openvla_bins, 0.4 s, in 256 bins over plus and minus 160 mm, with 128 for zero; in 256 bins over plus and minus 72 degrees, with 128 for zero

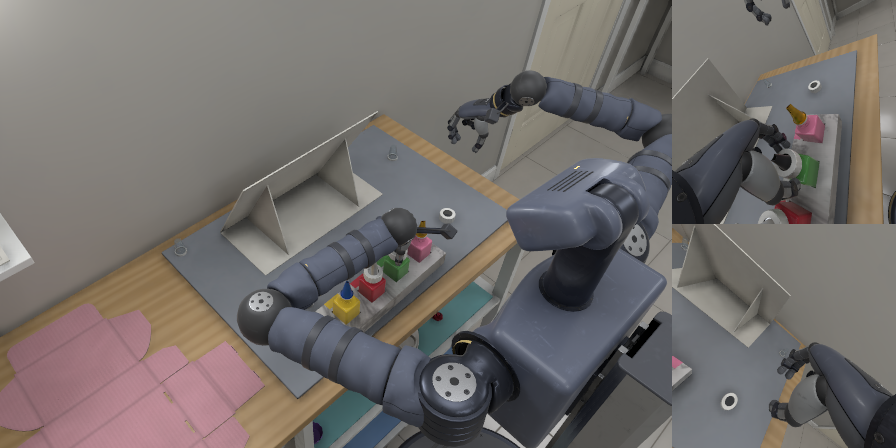R 315 -198 1361, -1 67 74, -74 -50 45, 40, tips 14 19 124, 24 74 125, 6 74 125, -10 40 66, -21 39 59. L 144 60 1291, 1 67 74, -8 74 -67, 46, tips 15 -16 124, 24 -77 125, 7 -77 126, -10 -41 65, -22 -39 59. Base. Camera 1985, 1 -67 -74

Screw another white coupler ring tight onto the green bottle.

128 128 128 128 128 128 104 128 128 128 128 128 128 128 128 128 128 128 128 128 128 128 129 128 129 127 70 65 122 128 128 128 128 128 128 128 128 128 128 128 128 128 128 128 128 128 128
